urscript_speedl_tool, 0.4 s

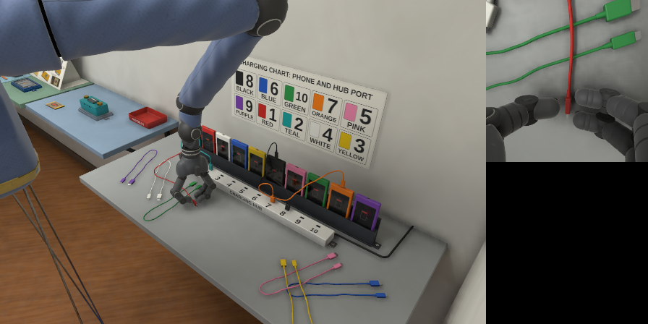R -168 796 980, -1 99 -11, 86 6 51, 15, tips 0 -20 158, 15 18 160, -15 18 160. Base. Camera 1661, 0 54 84, 100 -1 0

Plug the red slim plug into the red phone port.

speedl(in_tool([0.000, 0.000, 0.002, 0.00, 0.00, 0.00]), a=5)
rq_move(229)
set_thumb([0.000, 0.000, 0.000])
set_index([0.000, 0.000, 0.000])
set_middle([0.000, 0.000, 0.000])
set_base([0.000, 0.000, 0.000])
